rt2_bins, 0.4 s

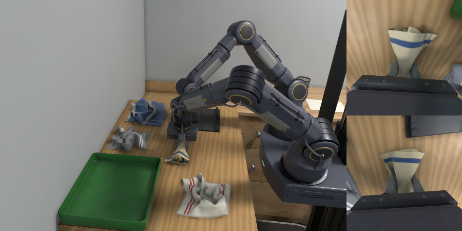R 500 -41 18, 0 0 -100, -100 1 0, 38. L 500 53 16, 0 -21 -98, 100 -1 0, 28. Base. Camera 418 1105 706, 10 -88 -46, -99 -13 2

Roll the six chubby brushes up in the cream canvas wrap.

0 128 128 146 135 127 128 167 128 128 128 128 128 128 197 128 128 128
